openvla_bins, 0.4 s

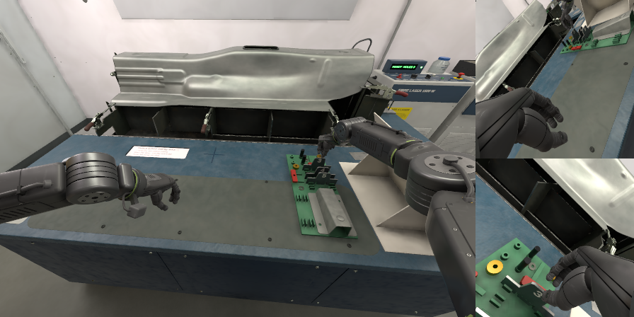R 354 -21 755, 0 77 64, 8 -64 76, 13, tips 13 27 105, 20 53 106, 5 52 105, -8 34 55, -18 33 50. L -181 117 472, 0 76 65, -50 56 -66, 13, tips 12 -27 105, 20 -52 105, 5 -53 106, -8 -34 56, -18 -33 50. Base. Head 0 40. Camera 1331, 0 -76 -65

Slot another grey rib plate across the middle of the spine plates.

128 140 138 128 128 128 41 128 128 128 128 128 128 128 128 128 128 128 128 128 128 128 128 128 128 128 128 128 44 128 128 128 128 128 128 128 128 128 128 128 128 128 128 128 128 128 128 128 128
